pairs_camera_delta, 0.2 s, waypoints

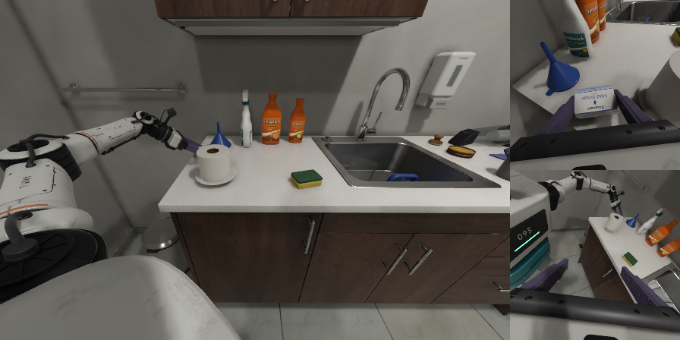R 243 28 131, -57 30 77, 51 -61 61, 128. L -224 -82 765, 64 31 70, 56 43 -71, 90. Camera 360, 0 -86 -52

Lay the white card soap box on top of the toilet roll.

R: position x=+0 y=+0 z=+0 | L: position x=+6 y=-16 z=-22 rotation rx=+0.1 ry=+0.1 rz=-0.1 grip=-10
